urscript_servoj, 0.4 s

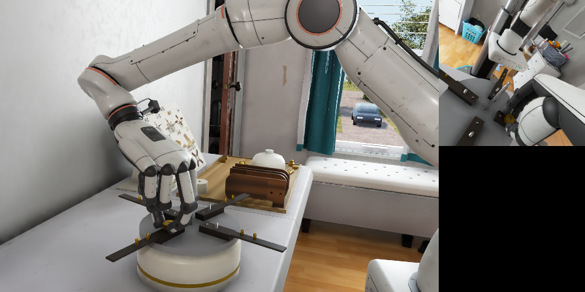R joints 14 42 71 -40 136 144, 558 -99 125, -7 5 -100, -87 49 8, 12, tips 13 50 174, 34 81 177, 9 85 177, -14 58 84, -30 58 76. Torso joints 417. Base. Camera 408 570 432, 9 -97 -23, -99 -10 5
servoj([0.2422, 0.7353, 1.2441, -0.6923, 2.3681, 2.5149])
rq_move(232)
set_thumb([0.013, 0.050, 0.174])
set_index([0.034, 0.081, 0.177])
set_middle([0.009, 0.085, 0.177])
set_ring([-0.014, 0.058, 0.084])
set_little([-0.030, 0.058, 0.076])
set_torso([0.417])
set_base([0.000, 0.000, 0.0000])

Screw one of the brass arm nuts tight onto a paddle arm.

servoj([0.3094, 0.6981, 1.3039, -0.4619, 2.2381, 2.7944])
rq_move(255)
set_thumb([0.030, 0.077, 0.165])
set_index([0.031, 0.067, 0.172])
set_middle([0.008, 0.072, 0.172])
set_ring([-0.014, 0.060, 0.079])
set_little([-0.030, 0.059, 0.073])
set_base([0.000, 0.000, 0.0002])
